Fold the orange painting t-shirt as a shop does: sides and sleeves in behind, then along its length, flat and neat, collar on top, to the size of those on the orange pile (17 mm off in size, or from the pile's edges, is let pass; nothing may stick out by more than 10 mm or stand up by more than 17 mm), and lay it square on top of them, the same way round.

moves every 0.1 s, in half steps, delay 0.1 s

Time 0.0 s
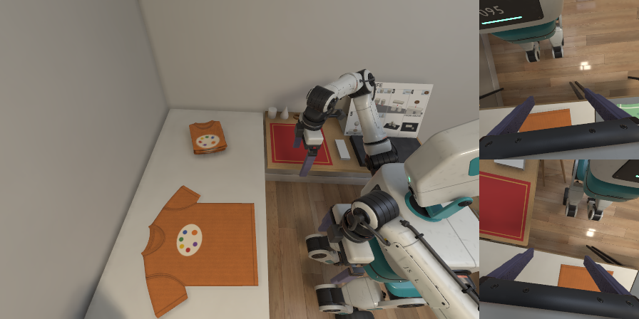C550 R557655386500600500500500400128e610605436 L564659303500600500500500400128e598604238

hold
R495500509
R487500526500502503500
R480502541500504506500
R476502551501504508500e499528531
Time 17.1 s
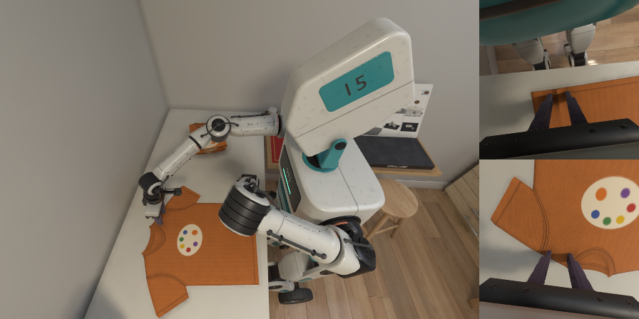C550 R418720359488599500500500400040e481634406 L513721359507600501500501400033e502599307

hold
hold
hold
L501506499500500500503
hold
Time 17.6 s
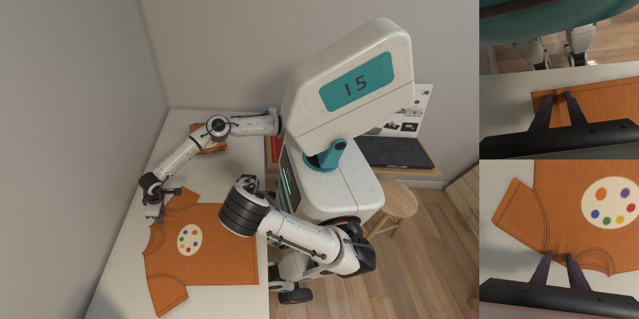C550 R418720359488599500500500400036e481634406 L513721359507600500500500400033e502600307

hold
hold
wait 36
R501506501500500500495 L500506497499500499495
hold
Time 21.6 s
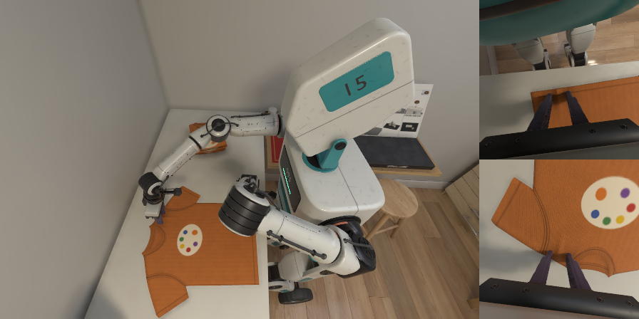C550 R418720359488599500500500400036e481634407 L513721359507600500500500400036e502599307

hold
hold
hold
L501506499500500500497
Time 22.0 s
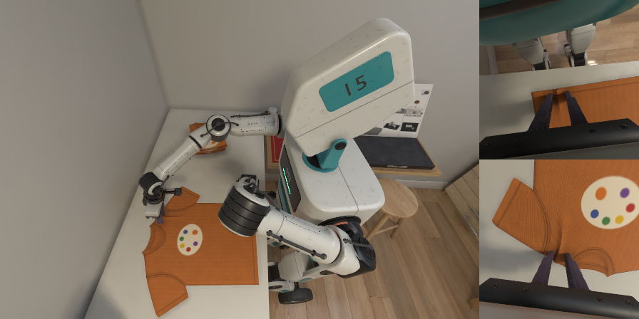C550 R418720359487599500500500400031e481634407 L513721359507600500500500400031e502599307

hold
hold
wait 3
L501506499499500499503
hold
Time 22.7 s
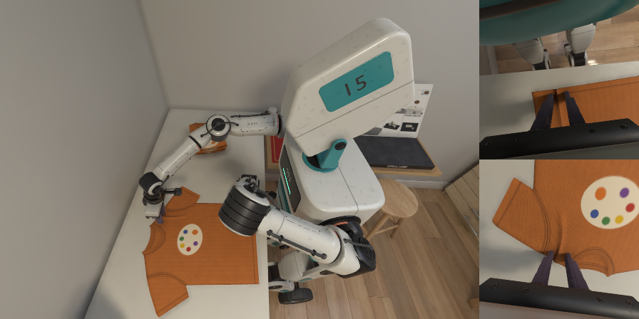C550 R418720359487599500500500400031e481634407 L513721359506600500500500400028e502599307

hold
hold
L501506499501500499497
hold
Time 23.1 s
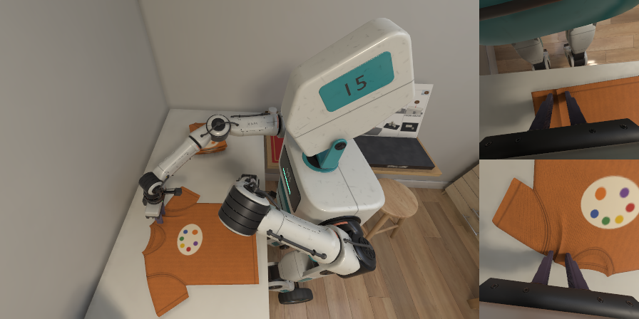C550 R418720359487599500500500400031e481634407 L513721359507600500500500400031e502599307

hold
L501506499499500499509
hold
hold
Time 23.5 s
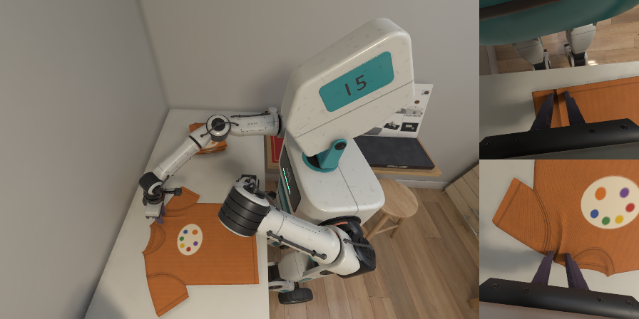C550 R418720359487599500500500400031e481634407 L513721359507600500500500400028e502599307

hold
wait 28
R500506500501500499495 L501506499500500500496
hold
R500506500500500500495
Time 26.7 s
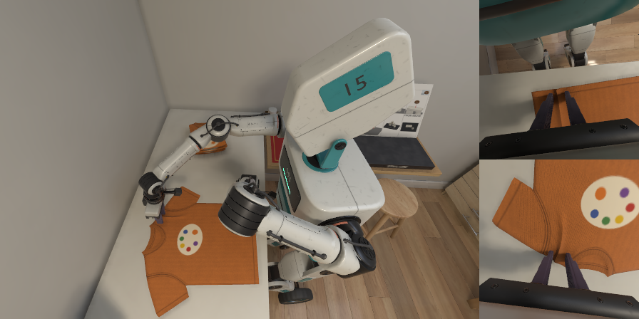C550 R418720359488599500500500400031e481634406 L513721359507600500500500400030e502599307

hold
R501506501500500500497 L501506499499500499497
hold
hold
